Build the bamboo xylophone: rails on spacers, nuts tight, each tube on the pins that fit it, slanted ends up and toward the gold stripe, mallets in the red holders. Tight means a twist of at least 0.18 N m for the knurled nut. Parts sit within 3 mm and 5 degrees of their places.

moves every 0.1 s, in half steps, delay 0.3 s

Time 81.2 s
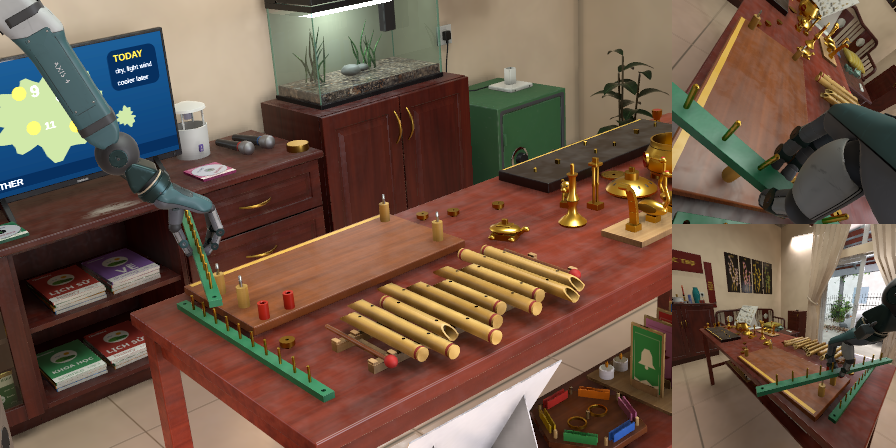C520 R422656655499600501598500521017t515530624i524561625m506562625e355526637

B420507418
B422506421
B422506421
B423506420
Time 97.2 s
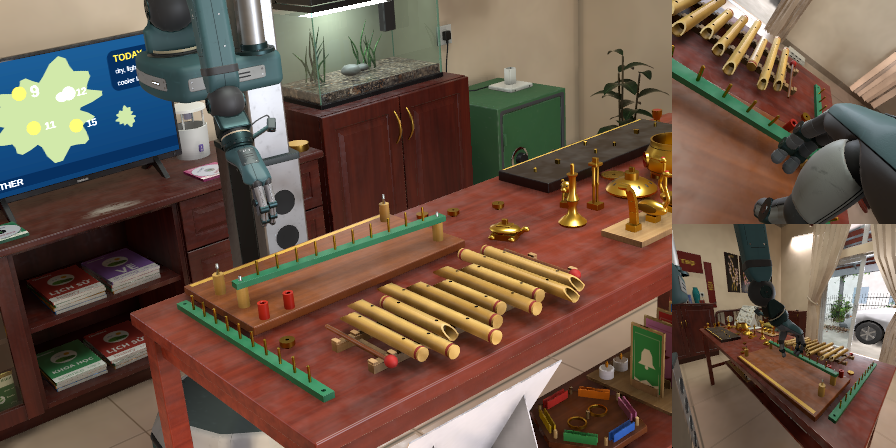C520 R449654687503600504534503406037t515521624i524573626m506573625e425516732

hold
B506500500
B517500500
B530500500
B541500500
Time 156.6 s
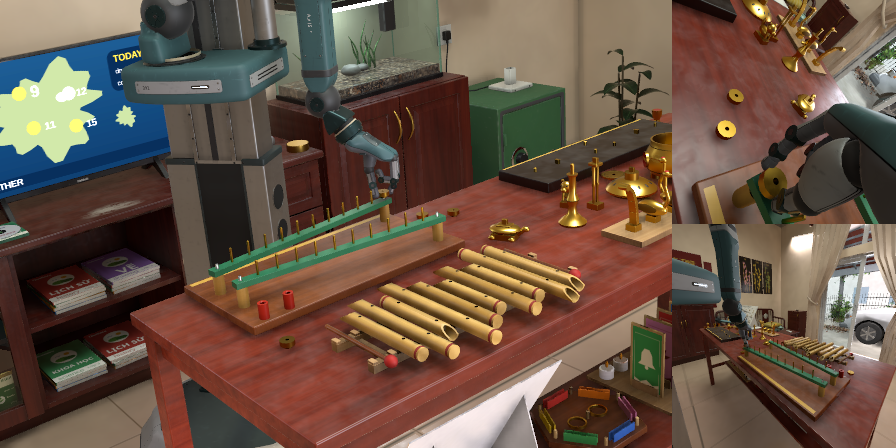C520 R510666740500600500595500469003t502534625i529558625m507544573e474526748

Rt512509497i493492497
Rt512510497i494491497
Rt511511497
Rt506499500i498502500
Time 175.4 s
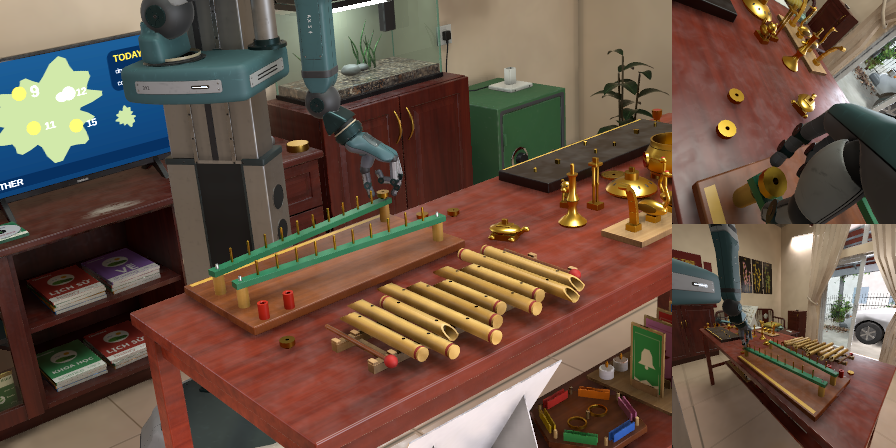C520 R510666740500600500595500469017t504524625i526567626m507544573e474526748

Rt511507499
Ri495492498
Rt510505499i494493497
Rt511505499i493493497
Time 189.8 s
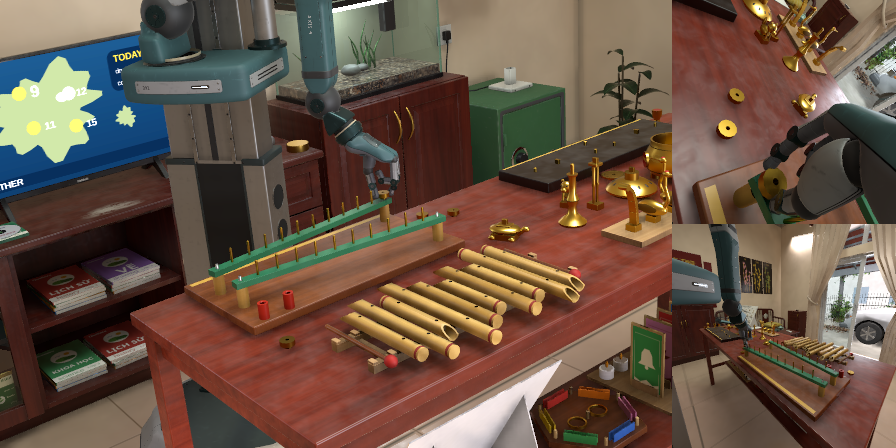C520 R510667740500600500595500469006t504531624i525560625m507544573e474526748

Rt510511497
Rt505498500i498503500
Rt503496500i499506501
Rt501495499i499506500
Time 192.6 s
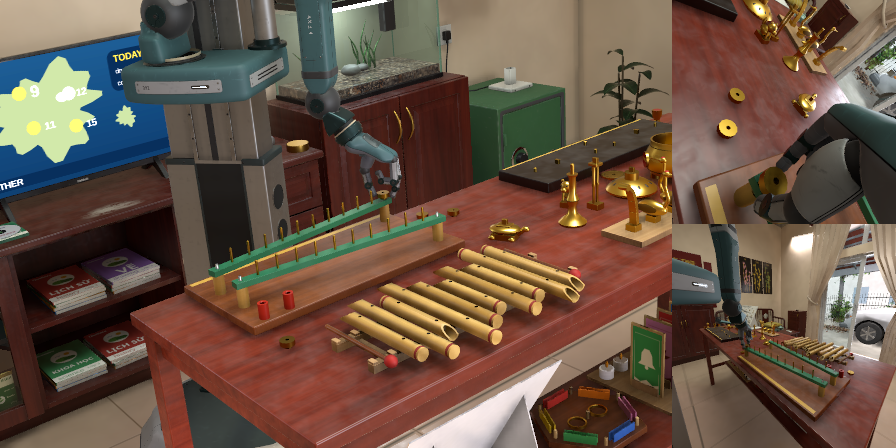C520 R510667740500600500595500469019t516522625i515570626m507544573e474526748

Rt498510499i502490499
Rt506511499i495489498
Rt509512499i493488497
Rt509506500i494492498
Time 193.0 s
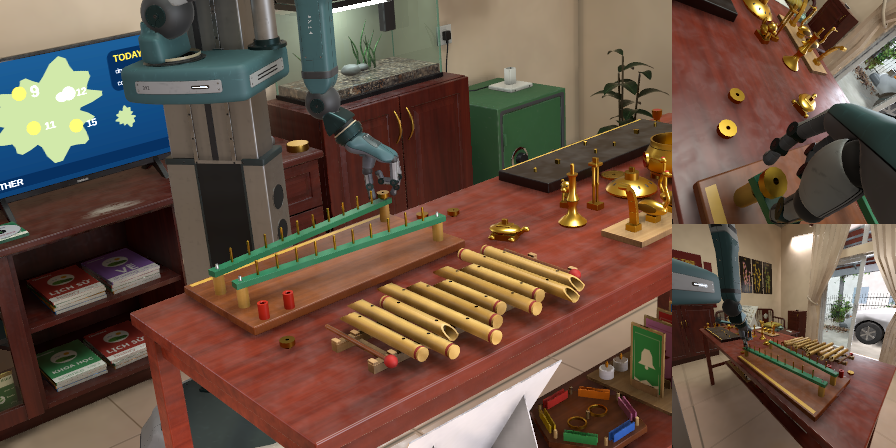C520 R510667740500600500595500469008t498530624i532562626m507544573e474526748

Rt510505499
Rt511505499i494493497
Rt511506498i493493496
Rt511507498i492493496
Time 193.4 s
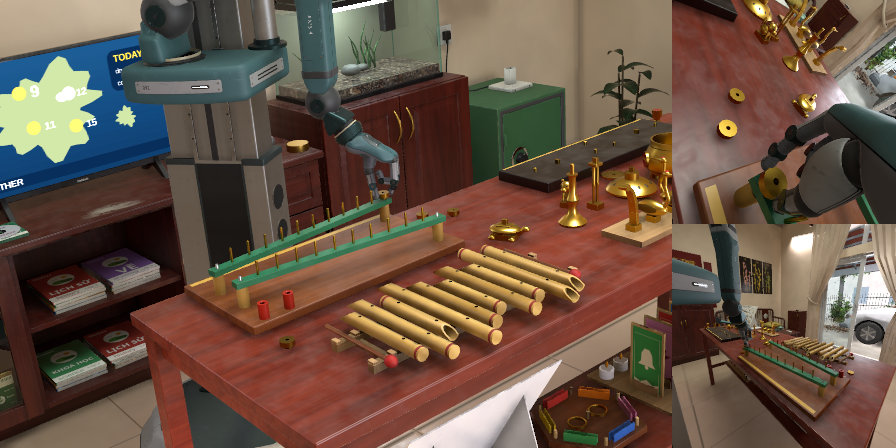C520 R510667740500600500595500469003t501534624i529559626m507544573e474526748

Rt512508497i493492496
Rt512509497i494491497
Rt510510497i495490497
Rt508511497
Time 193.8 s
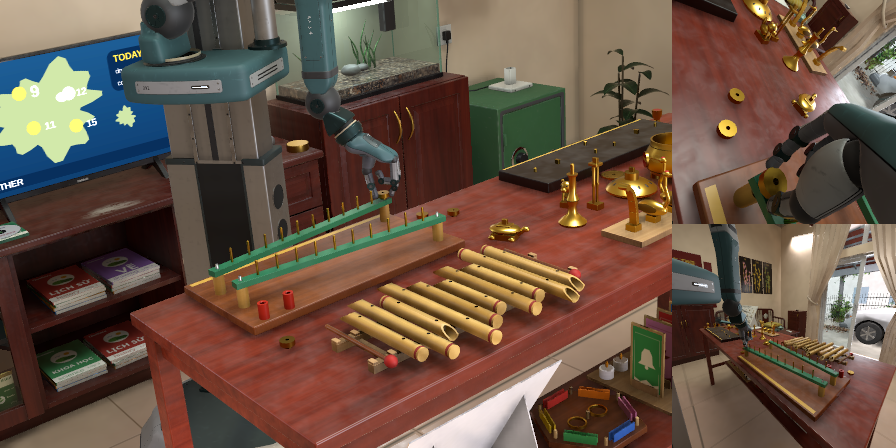C520 R510667740500600500595500469009t507530624i522563626m507544573e474526748

Rt503497500i498502500
Rt502494500i499505500
Rt501494500i500506500
Rt495496500i505504500
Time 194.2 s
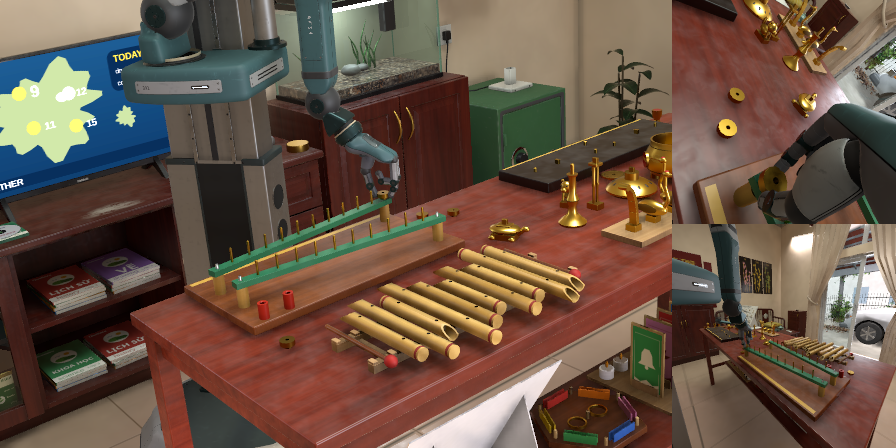C520 R510667740500600500595500469011t516528624i515564625m507544573e474526748

Rt487501500i512499500
Rt483506500i516494500
Rt485509500i513492500
Rt494510500i505491500
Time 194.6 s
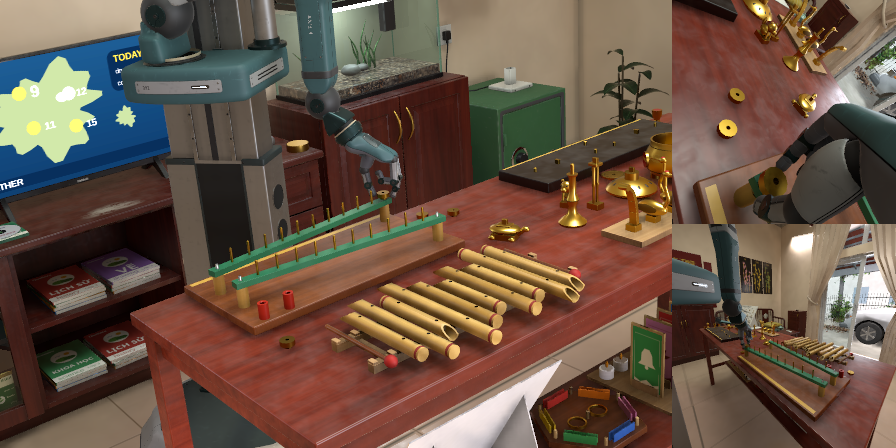C520 R510667740500600500595500469020t516522624i516570626m507544573e474526748

Rt503511499i497489498
Rt509512499i493488497
Rt510507500
Rt509505500i495493498
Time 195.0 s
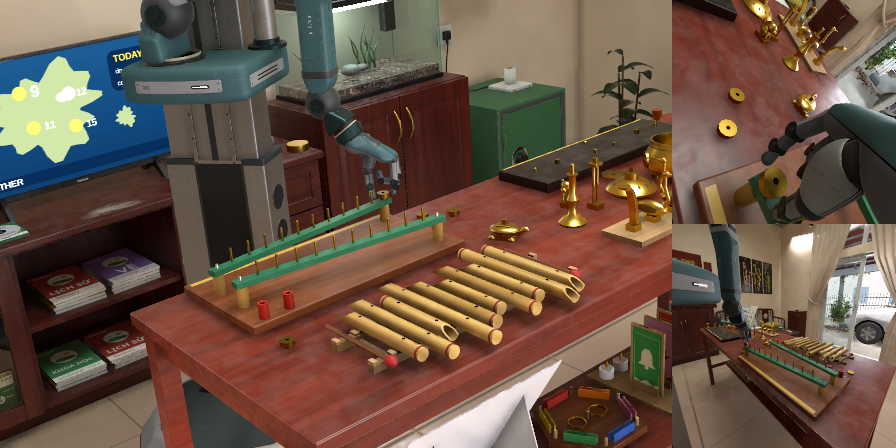C520 R510667740500600500595500469006t498531625i532560626m507544573e474526748

Rt509504499i494494497
Rt510505499i493494497
Rt511505498i493494497
Rt512507498i493493497
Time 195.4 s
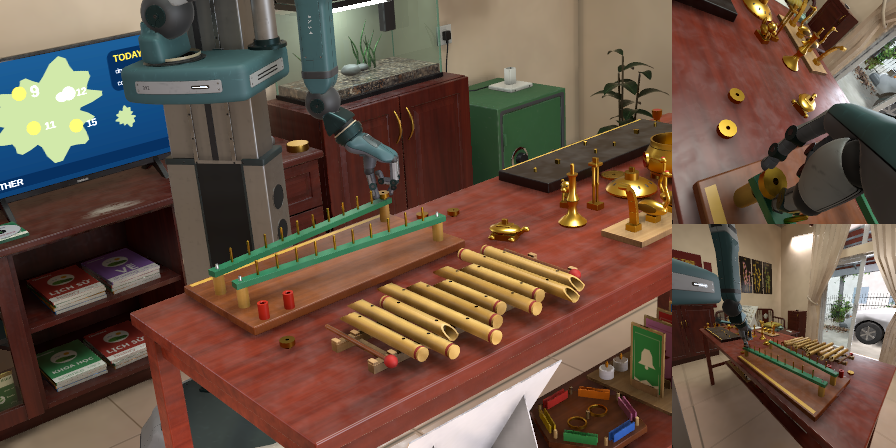C520 R510667740500600500595500469002t502534625i529558626m507544573e474526748

Rt512508497i493492497
Rt511509497i494491497
Rt510511497
Rt505499500i498502500
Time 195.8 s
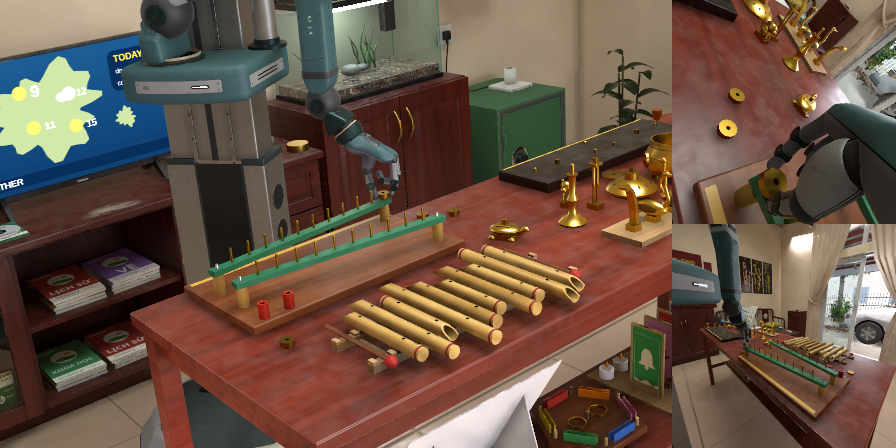C520 R510667740500600500595500469008t507530624i523562626m507544573e474526748

Rt503496500i499505500
Rt502495500i499506500
Rt497496500i502504500
Rt490499500i509501500
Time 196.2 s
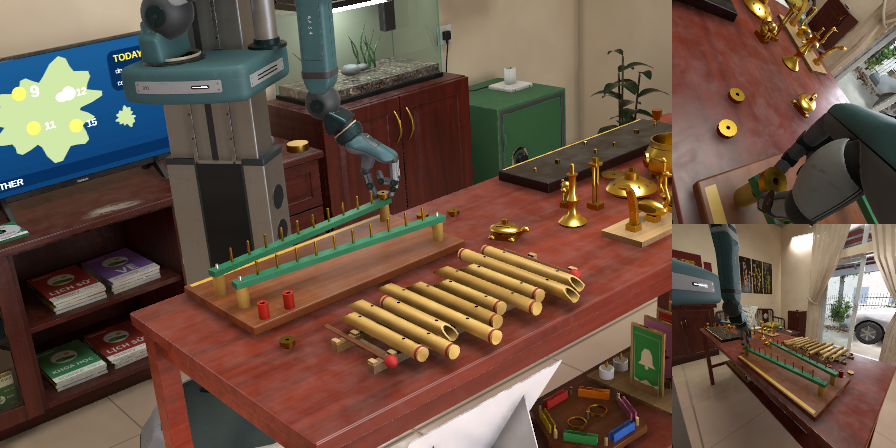C520 R510667740500600500595500469013t516526625i515565626m507544573e474526748

Rt484504500i515496500
Rt483508500i515492500
Rt491509499i509491499
Rt500511499i500490499
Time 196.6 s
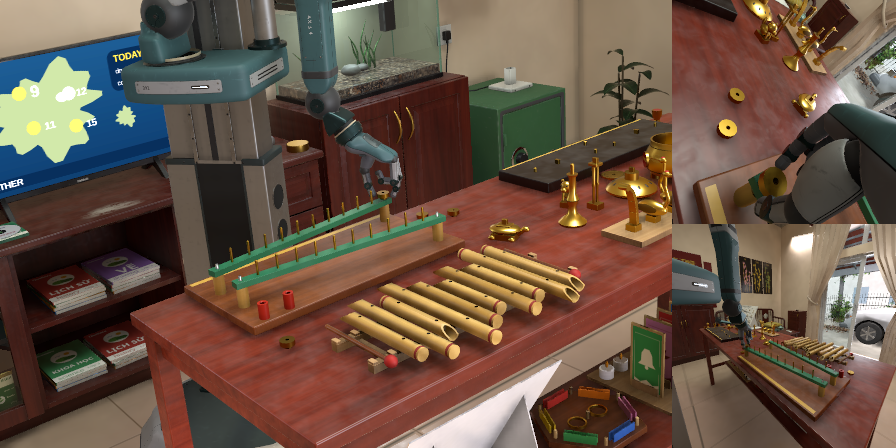C520 R510667740500600500595500469019t510523625i521569626m507544573e474526748

Rt508512499i494489498
Rt509511499i493489497
Rt510505500i495492498
Rt510505499i495493497
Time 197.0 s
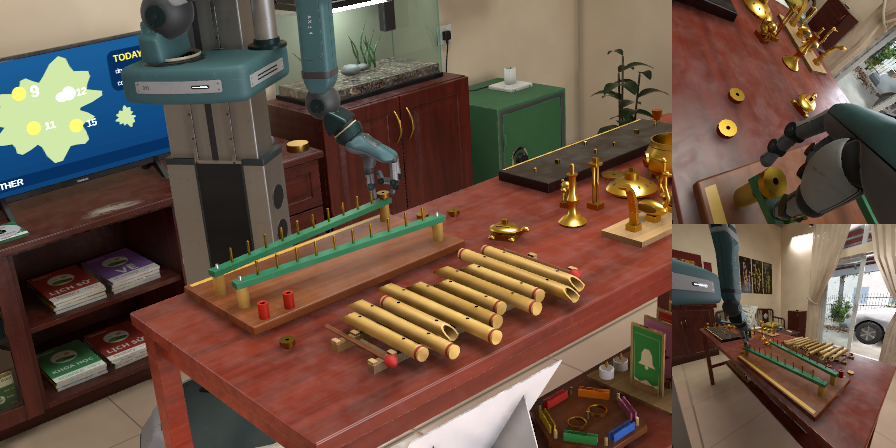C520 R510667740500600500595500469003t499534624i531559625m507544573e474526748

Rt510505499i493493497
Rt511505498i493493496
Rt512506498i492493497
Rt513508497i493492496
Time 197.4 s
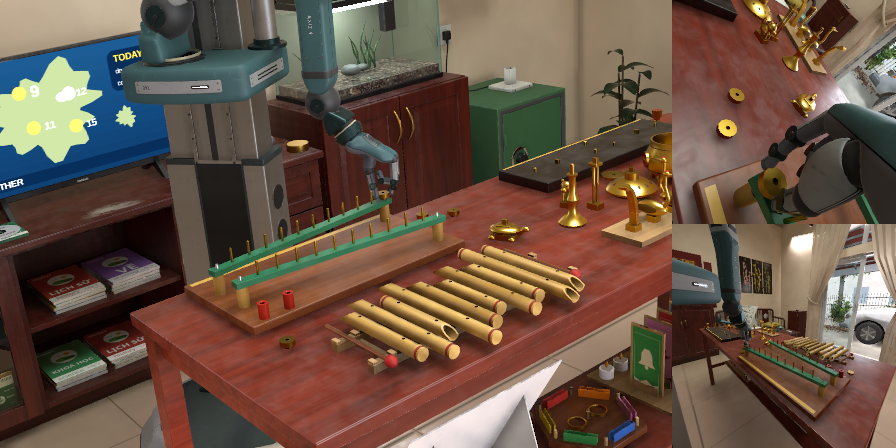C520 R510667740500600500595500469003t503533624i529559626m507544573e474526748

Rt513509497i494491497
Rt511511497i496490497
Rt509511497
Rt505497500i498503500
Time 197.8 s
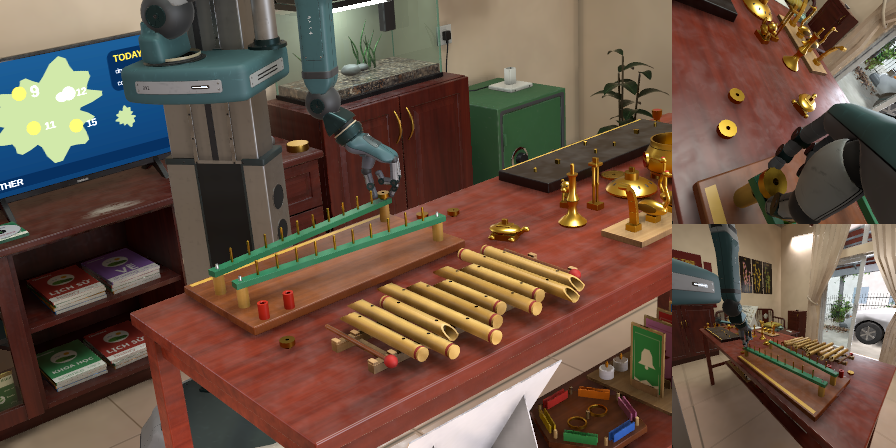C520 R510667740500600500595500469010t508528624i521563626m507544573e474526748

Rt504494500i499506500
Rt501495500
R500500500t494498500i506503500
Rt486502500i513498500
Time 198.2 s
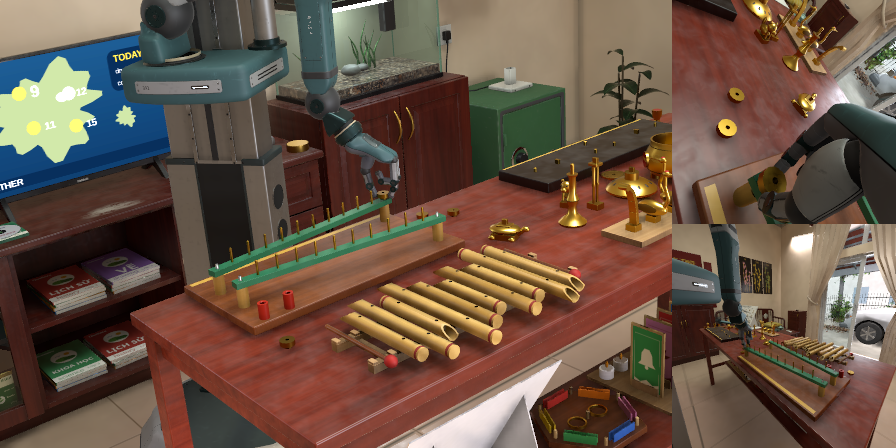C520 R510667740500600500595500469014t515526624i515566626m507544573e474526748

Rt482507500i516493500
Rt487509500i512491500
Rt496510500i503491499
Rt505511499i496489498
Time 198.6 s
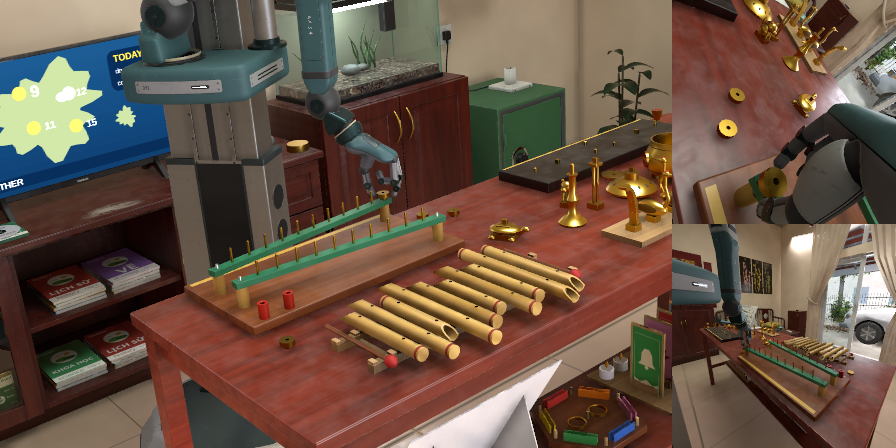C520 R510667740500600500595500469018t507523624i524569626m507544573e474526748

Rt510512499i493488497
Rt510506500i494492498
hold
Rt510505499i494493497
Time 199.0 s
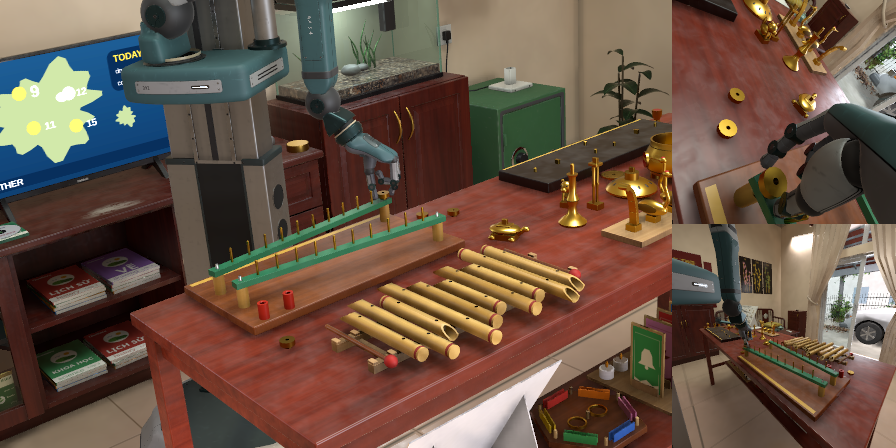C520 R510667740500600500595500469003t499533624i531559625m507544573e474526748

Rt511506498i494493496
Rt512506497i493493496
Rt513507497i493493496
Rt512508497i493492497
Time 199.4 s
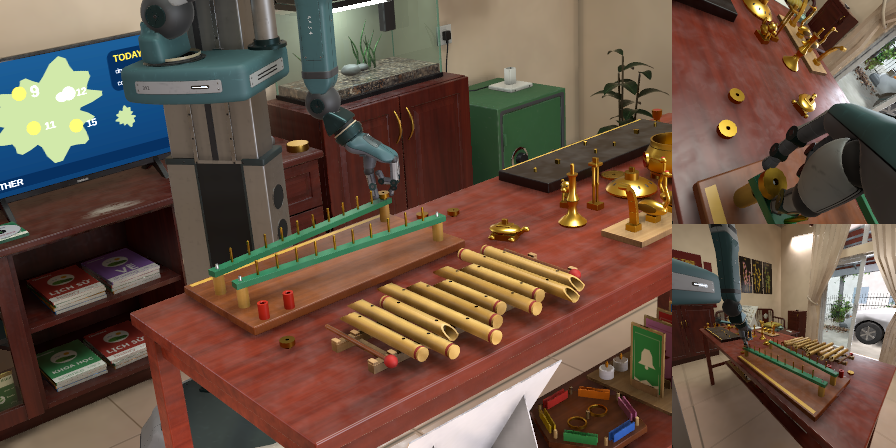C520 R510667740500600500595500469005t503532625i527560626m507544573e474526748

Rt511510497i494491497
Rt510511497
Rt506498500i497502500
Rt505495500i498505500
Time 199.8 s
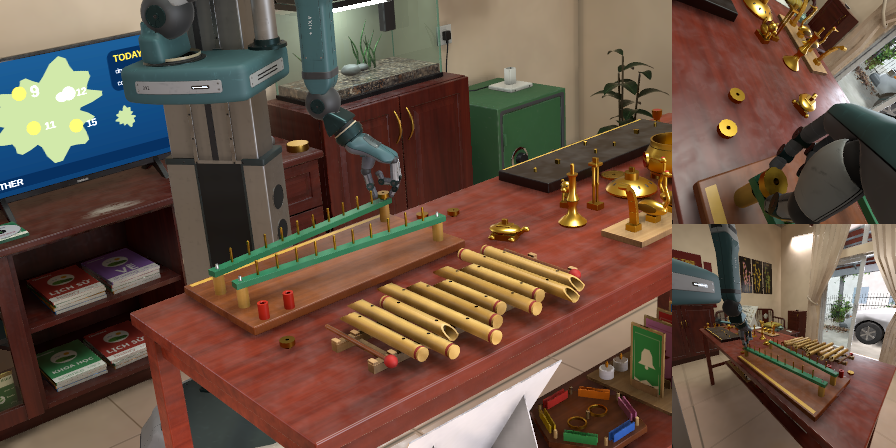C520 R510667740500600500595500469010t509529624i520563625m507544573e474527748

Rt504494500i499506500
Rt497496500i503504500
Rt489500500i511500500
Rt484505500i516495500
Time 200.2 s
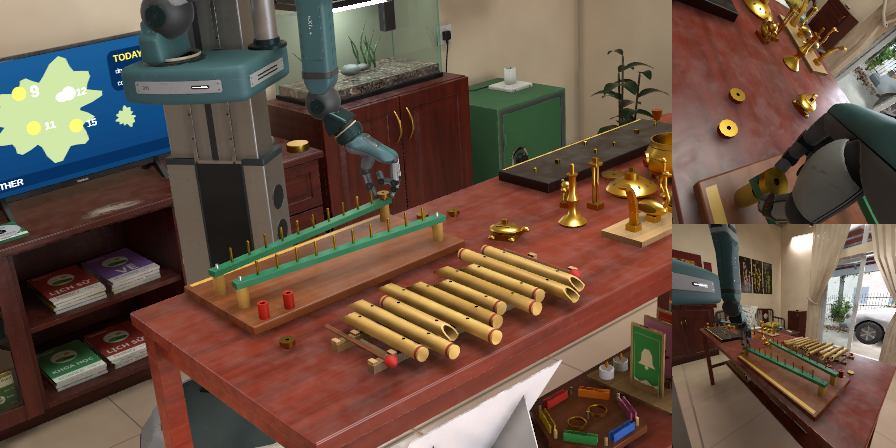C520 R510667740500600500595500469016t516524624i515567625m507544573e474526748

Rt485509500i515492500
Rt492509500i507491500
Rt501511500i498490499
Rt508512499i493488497
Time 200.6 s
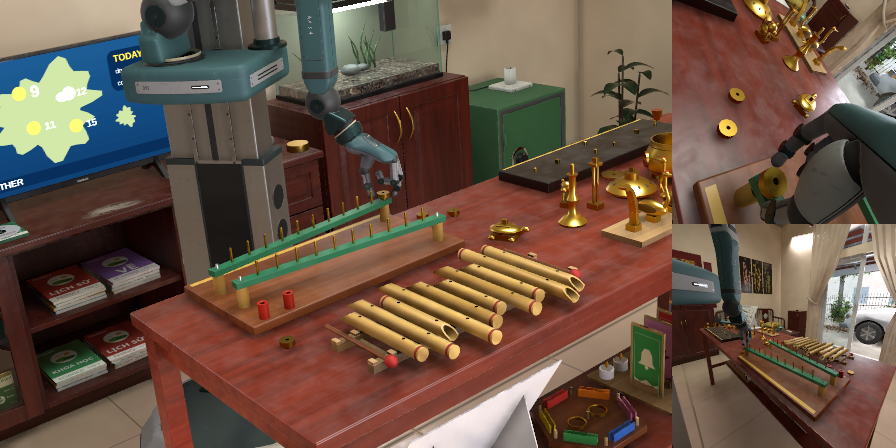C520 R510667740500600500595500469016t503525624i528567626m507544573e474526748

Rt511508500
Ri495493498
Rt510504499i495493497
Rt510505499i493494497
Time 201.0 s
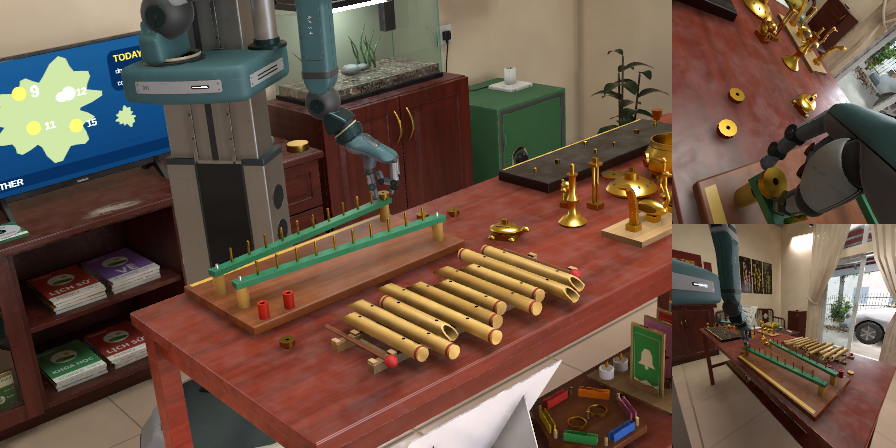C520 R510667740500600500595500469001t501535624i530558625m507544573e474526748

Rt512505499i493494497
Rt513505498i492494497
Rt515506498i493493497
Rt515508498i494492497
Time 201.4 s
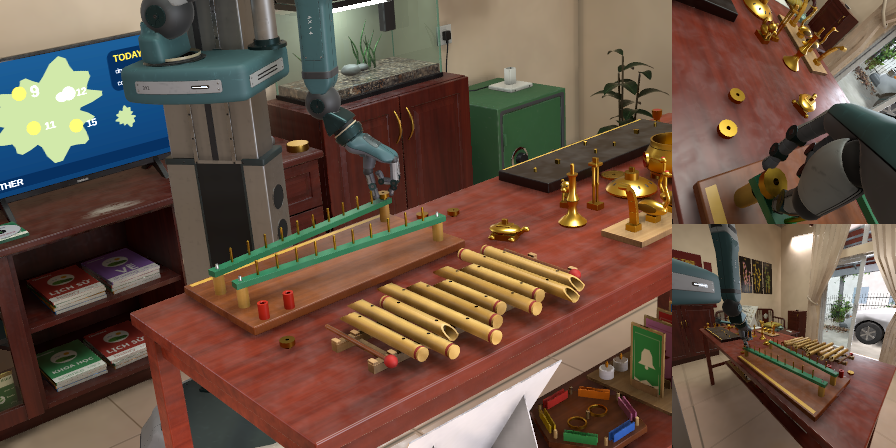C520 R510667740500600500595500469003t502534624i528559625m507544573e474526748

Rt514509498i495491497
Rt511509498
Rt510504499i499495499
Rt509496500i499503500
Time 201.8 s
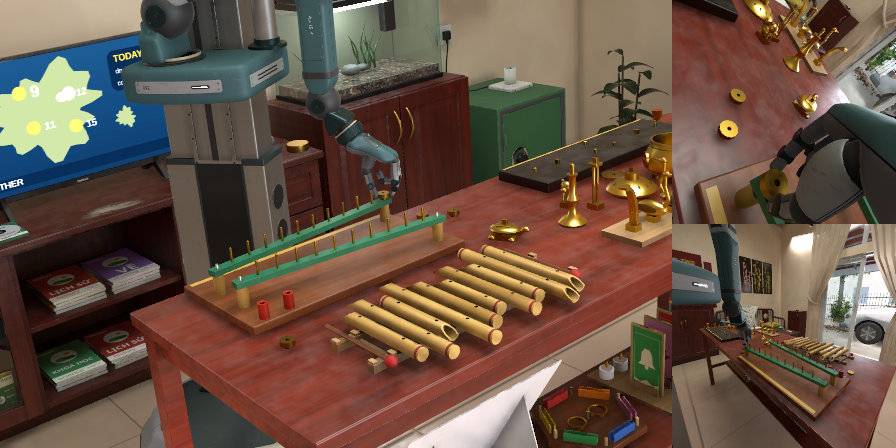C520 R510667740500600500595500469009t506529624i518563625m507544573e474527748

Rt510492501i499507501
Ri499506500
Rt502497500
Rt499499500i501502500
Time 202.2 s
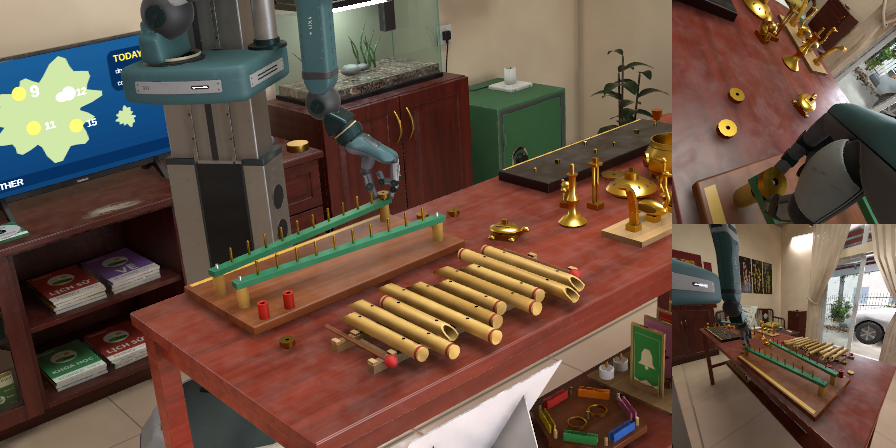C520 R510667740500600500595500469014t512526624i515565625m507544573e474526748

hold
Rt501500500i499500500
Rt500501500i500501500
Rt499501500m499500501
hold
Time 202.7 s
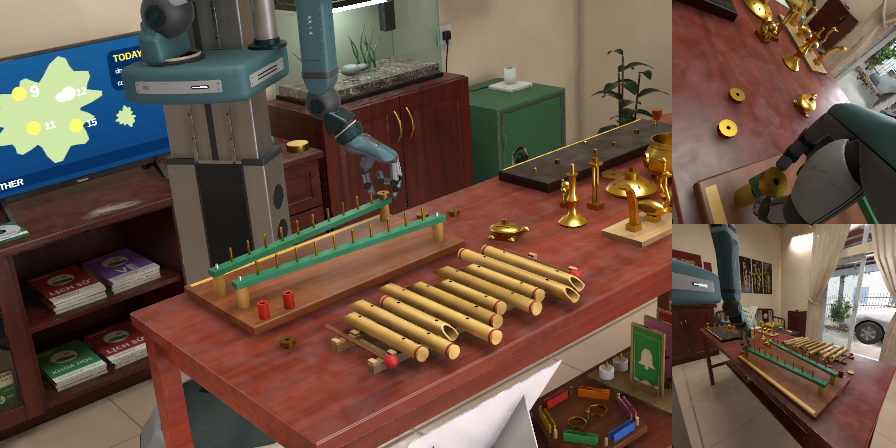C520 R510667740500600500595500469020t517522624i515570626m507544573e474526748

hold
R500500500498498500500
R500500502496492502500
R500502502492488502500
R502502502490486501500
R502502502490486501500
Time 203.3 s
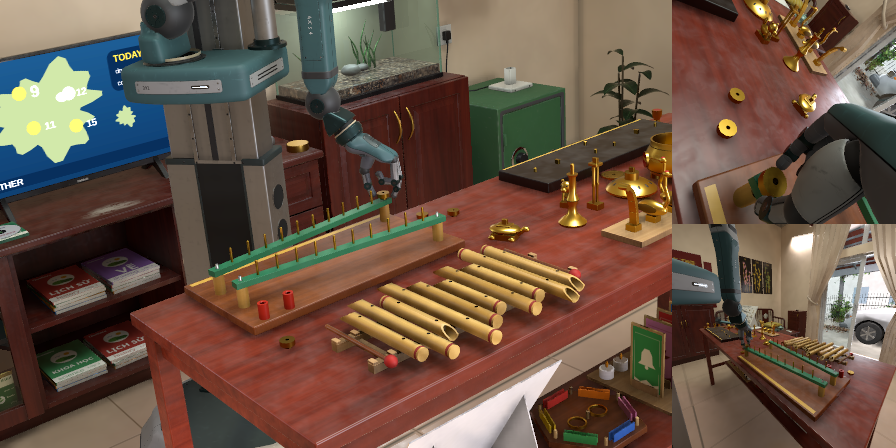C520 R510667740499600499596500471020t515523624i515571626m506544574e474526748

R500500504492488502500
R500500504496492502500
R500500502498496502500
hold
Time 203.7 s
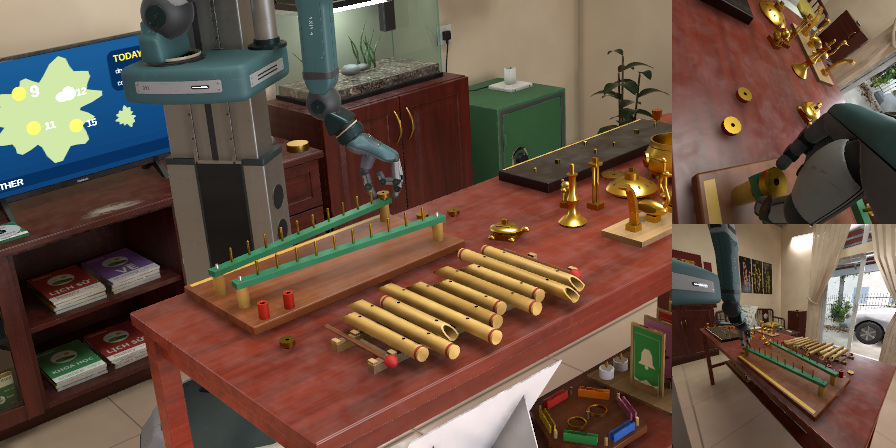C520 R510667740499600493598500479020t515523624i515571626m506544574e474527748

hold
Rt500504500i500494500
hold
Rt500504500i500494499
Rt500499500i500494499
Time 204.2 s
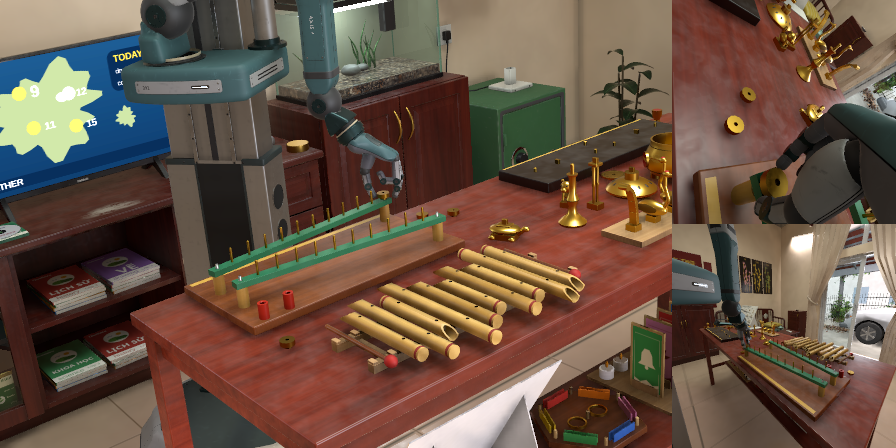C520 R510667740498600491598500482020t515523624i515571626m506544574e475527749

Ri500497500
Rt500504499i500497499m500500499
Rt500508499i501493498m500500497
Rt500511498i501490497
Rm500500497
Rt500510498i501490497m500500497
Rm500500497
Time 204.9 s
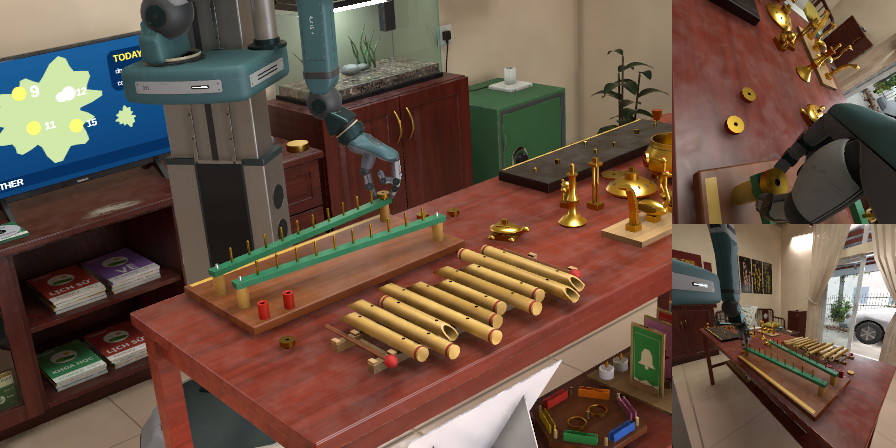C520 R510667740498600491598500482013t516526624i515563625m506544572e475527749

Rm500500497
Rm500500497
hold
Rm500500497
hold
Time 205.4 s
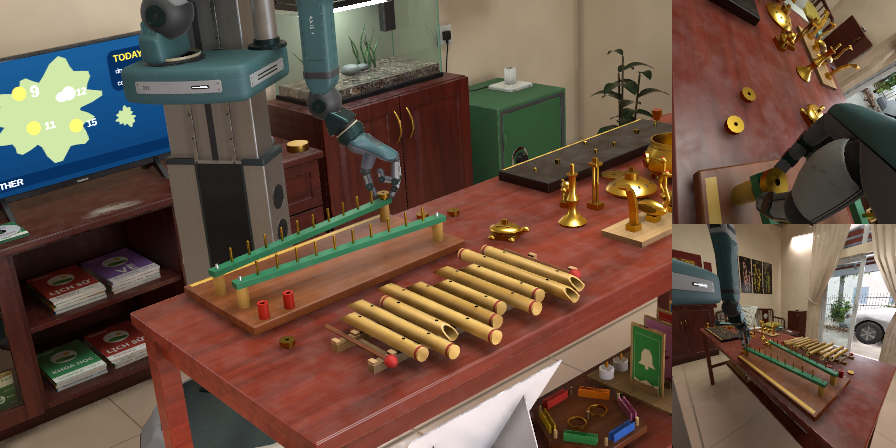C520 R510667740498600491598500482013t516526624i515563625m506544568e475527749

Rm500500497
hold
hold
hold
hold
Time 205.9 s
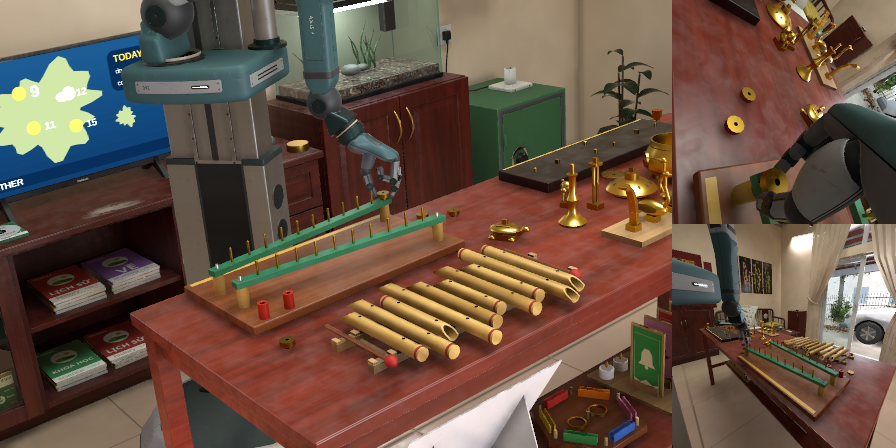C520 R510667740498600491598500482013t516526624i515563625m506544563e475527749

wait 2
Rt501509498i502491498m500500501
Rt500499500i500501500m500500502
Rt499495500i500505500m500500503
Rt495496500i504504500
Rt489500500i510500500m500500502
Rt485505500i514495500m500500502
Rt487507500i513493500
Rt495508500i506492499m500500502
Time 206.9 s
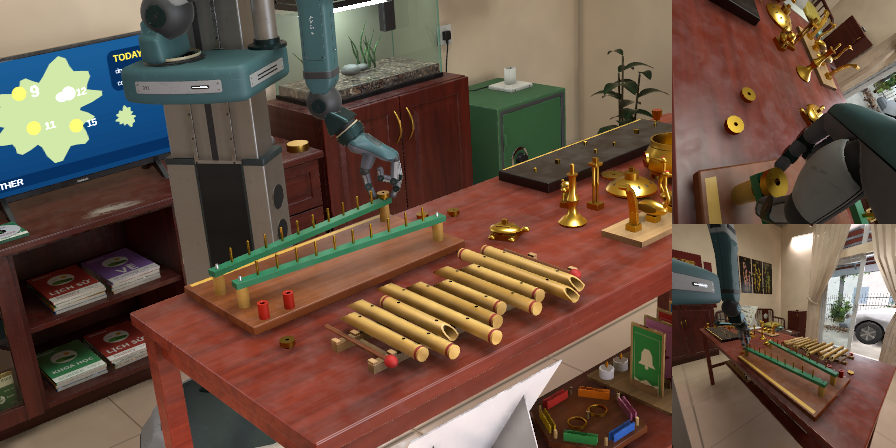C520 R510667740498600491598500482018t511523624i520567625m506544566e475527749

Rt503510499i498490498
Rt508512499i493488497
Rt510508500m500500501
Ri494492497
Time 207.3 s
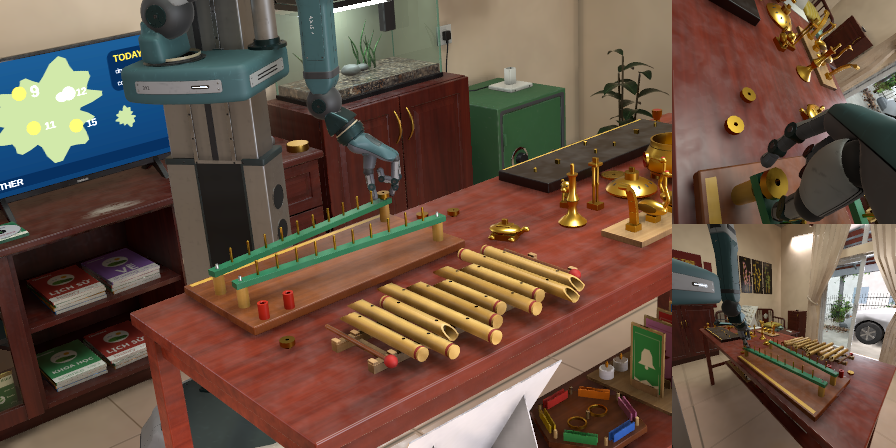C520 R510667740498600491598500482005t500531624i531558625m506544569e475527749

Rt510507499i494492497
Rt510507498i494492496
Rt512507498i494492496
Rt513508498i494492496
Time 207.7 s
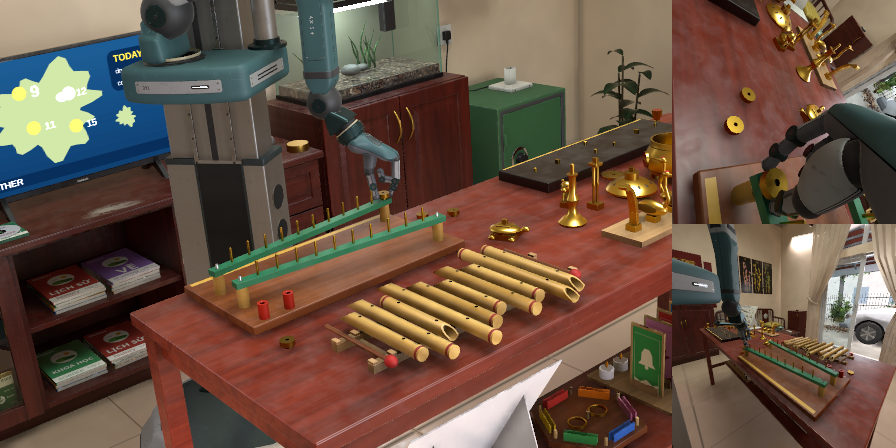C520 R510667740498600491598500482005t503531625i528558625m506544570e475527749

Rt513509498i493492497m500500501
Rt514509498i494492497
Ri495491497
Rt510498500i496502500
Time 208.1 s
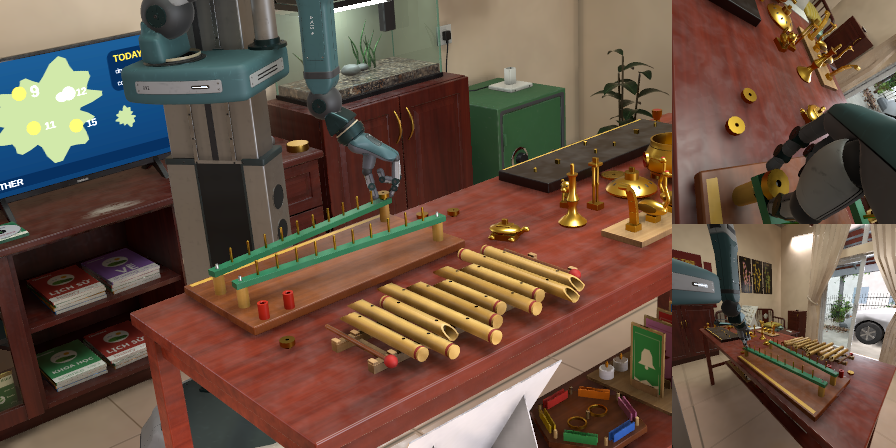C520 R510667741498600491598500482008t505529624i522560625m506544570e475527749

Rt509496500i497505500
Rt508495500i498506500
Rt501497500i502504500
Rt493500500i508501500
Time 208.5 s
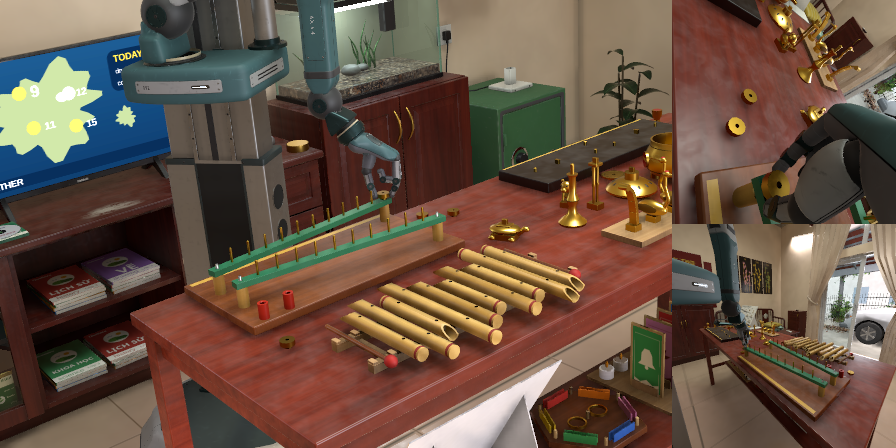C520 R510667741498600491598500482015t512524624i516564625m506544571e475527749

Rt486504500i513496500
Rt485508500i514493500
Rt491508500i508492500
Rt500510500i500491499
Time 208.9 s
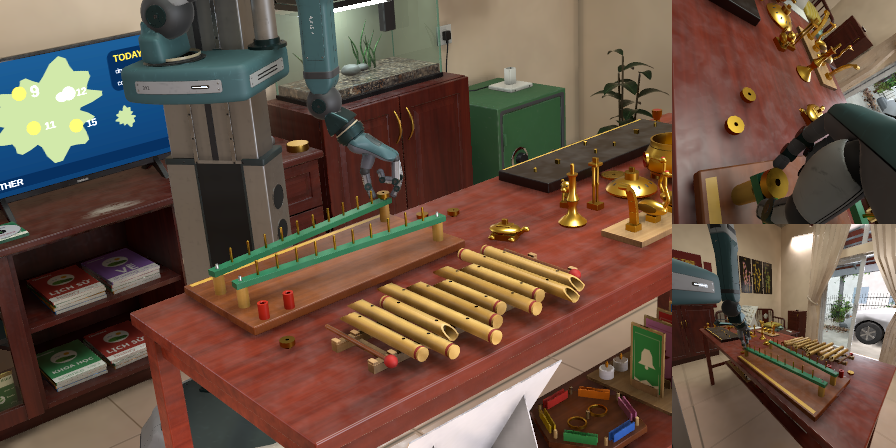C520 R510667740498600491598500482017t507523624i524567625m506544571e475527749

Rt507512499i494489497
Rt509512499i493488497
Rt510507499i494491497
hold
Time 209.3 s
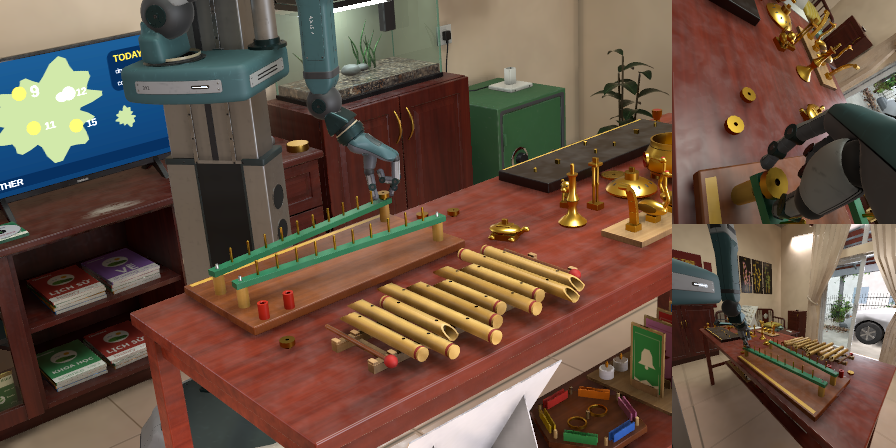C520 R510667740498600491598500482004t500532625i530558625m506544571e475527749

Rt510507499i494492496
Rt512507498i494492496
Rt513508498i494492496
Rt514508497i494492496
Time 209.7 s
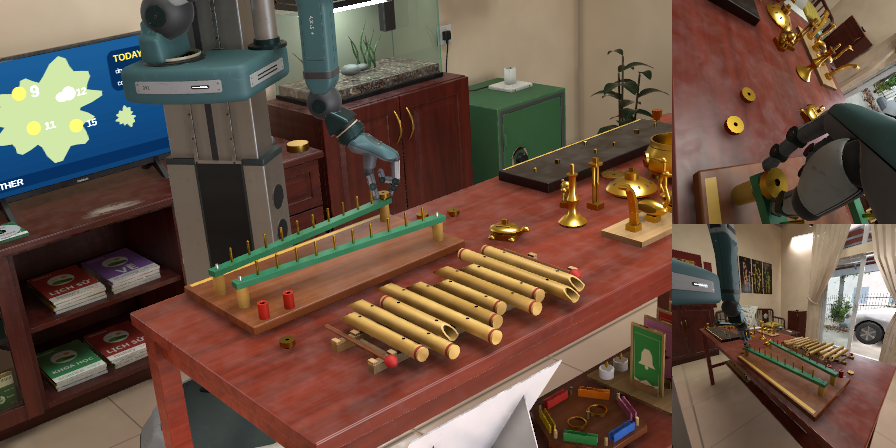C520 R510667740498600491598500482005t502531624i527558625m506544571e475527749

Ri494492496
Rt513510498i494491497
Rt513511498
Rt510508499i497493498
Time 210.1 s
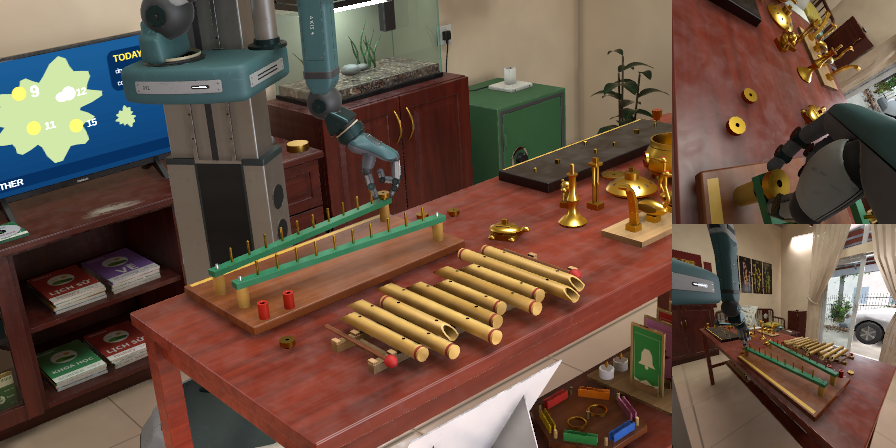C520 R510668741498600491598500482010t506528624i521561625m506544571e475527749

Rt505501499i498501499
Rt501494500i498506500
Ri498506500
hold
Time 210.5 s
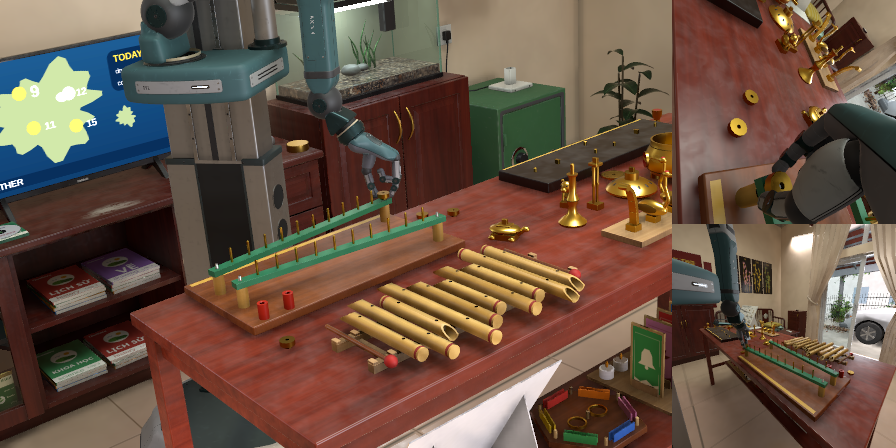C520 R510667742498600491598500483010t515528624i517561625m506544571e475527750

hold
hold
hold
Rt500501500i500501500m500500502
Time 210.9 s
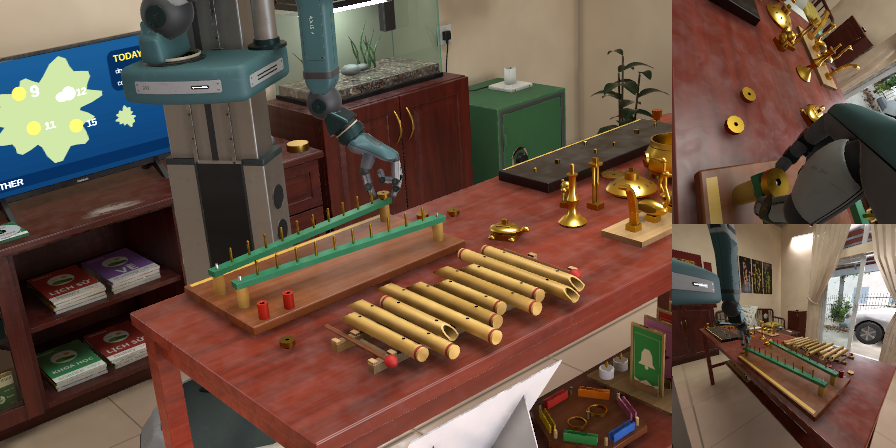C520 R510667740498600491598500482019t515522624i515568625m506544571e475527749

Ri500502500m500499504
hold
Rt500499500i500503500m500500502
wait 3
R500490500
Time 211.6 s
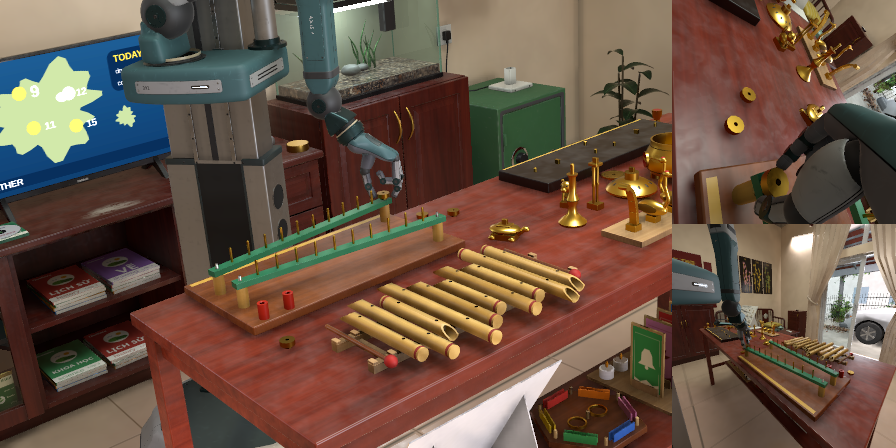C520 R510667740498600491598500482021t515522624i515572625m506544574e475527749

R500476500
R500454500
R506440502t500498500i500502500
R540450508502498498500
R579472516504498498500t500499500i500501500
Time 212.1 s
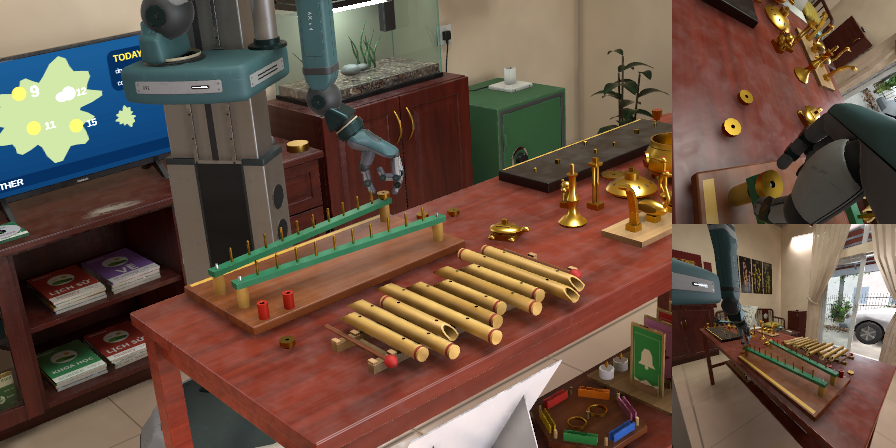C520 R510664740498600491598500482021t515522624i515572625m506544574e474525749

R605490524506498498500
R608498530508498498500
R604508536508498498500
R598520538506498498500
